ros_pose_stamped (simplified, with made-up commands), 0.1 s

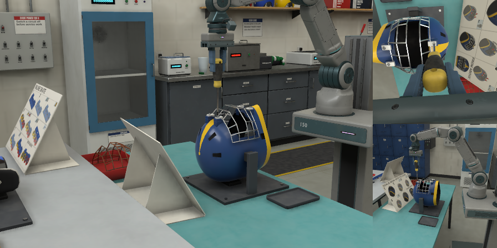R 602 -137 1198, 0 0 -100, 99 -13 0, 31. Base. Camera 1641 933 1331, -63 -75 -22, -77 64 -1
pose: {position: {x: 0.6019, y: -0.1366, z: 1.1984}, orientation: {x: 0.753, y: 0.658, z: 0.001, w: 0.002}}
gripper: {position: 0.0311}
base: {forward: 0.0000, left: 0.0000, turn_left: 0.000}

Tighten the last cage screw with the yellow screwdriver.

pose: {position: {x: 0.6009, y: -0.1367, z: 1.1923}, orientation: {x: 0.815, y: 0.580, z: 0.001, w: 0.002}}
gripper: {position: 0.0216}
